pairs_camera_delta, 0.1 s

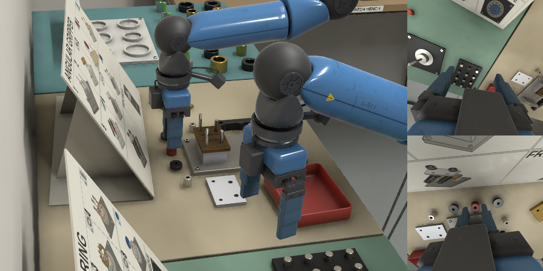R -64 4 1381, -4 85 52, -25 -52 82, 30. L 93 106 992, -3 85 53, -45 -49 75, 94. Base. Camera 770, 4 -85 -52

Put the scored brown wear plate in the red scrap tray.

R: position x=+6 y=-23 z=-14 rotation rx=+0.5 ry=-11.7 rz=-7.5 grip=+38 | L: position x=+0 y=+0 z=+0 | base forward=+0 left=+0 turn_left=+0.0
